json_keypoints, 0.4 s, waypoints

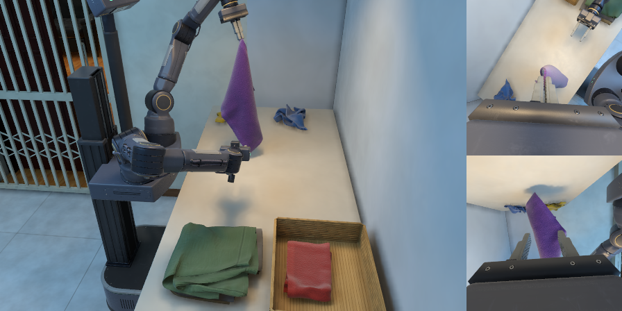R 449 -75 188, 0 95 -31, -100 0 0, 52. L 435 219 551, 33 -30 -89, -86 -48 -16, 3. Base. Camera 582 -1415 973, -10 85 -52, 99 10 -1
{"right": {"points": [448.4, -189.4, 225.3, 484.8, -75.4, 188.1, 412.9, -75.2, 188.0]}, "left": {"points": [395.7, 255.0, 658.5, 425.7, 213.1, 549.5, 445.3, 224.0, 553.1]}, "base": [0.0, 0.0, 0.000]}

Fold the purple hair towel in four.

{"left": {"points": [395.6, 254.8, 658.6, 425.9, 213.1, 549.7, 445.0, 223.7, 553.2]}}
